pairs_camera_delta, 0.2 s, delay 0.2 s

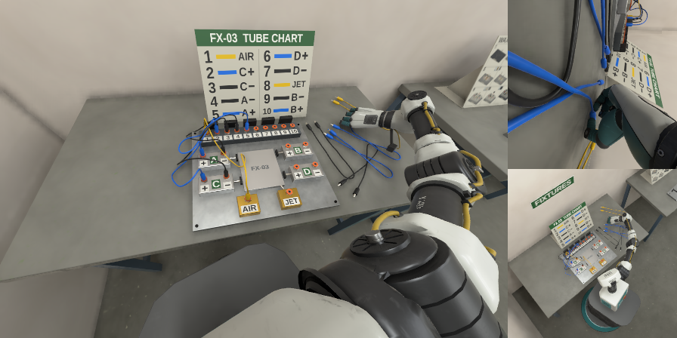R 415 -213 755, -10 -32 94, -99 2 -10, 5, tips 17 33 106, 18 62 107, 6 43 74, -10 40 66, -21 39 60. Base. Head -27 48. Camera 487, 7 -54 -84

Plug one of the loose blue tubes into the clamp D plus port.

position x=+0 y=+2 z=+1 rotation rx=-0.1 ry=+0.0 rz=+0.0 grip=-5 thumb thumb_x=+0 thumb_y=+3 thumb_z=+0 index index_x=+0 index_y=-7 index_z=+0 middle middle_x=+0 middle_y=+1 middle_z=+0 ring ring_x=+0 ring_y=-1 ring_z=+0 little little_x=+0 little_y=+0 little_z=+1 | base forward=+0 left=+0 turn_left=+0.0
